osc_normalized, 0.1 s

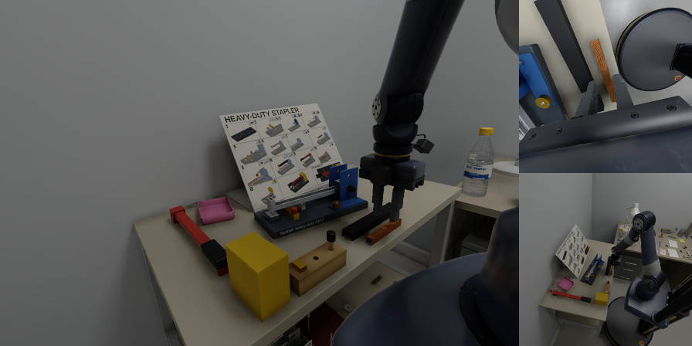R 376 -135 52, 0 0 -100, -97 -25 0, 26. Camera 24 268 318, 90 -31 -31, -35 -93 -8

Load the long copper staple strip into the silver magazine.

[0.000, 0.000, 0.000, 0.000, 0.000, 0.000, 0.52]
